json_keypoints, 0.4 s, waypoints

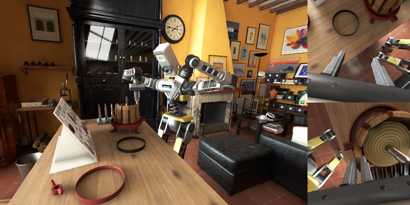R 400 -26 231, 0 0 -100, 94 -33 0, 10. L 404 332 306, 20 -43 -88, -91 -42 0, 62. Base. Camera 998 864 425, -64 -74 -20, -76 65 2
{"right": {"points": [399.9, -26.2, 351.0, 385.5, -20.9, 231.1, 413.6, -30.7, 231.0]}, "left": {"points": [380.6, 383.0, 411.9, 367.1, 314.6, 306.0, 441.2, 349.2, 305.8]}, "base": [0.0, 0.0, 0.000]}

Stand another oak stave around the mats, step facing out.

{"right": {"points": [403.4, -27.5, 342.0, 394.2, -24.1, 222.0, 413.1, -30.6, 222.0]}, "left": {"points": [380.4, 383.6, 411.8, 366.9, 315.0, 306.0, 441.0, 349.6, 305.7]}, "base": [-0.1, 0.0, 0.000]}
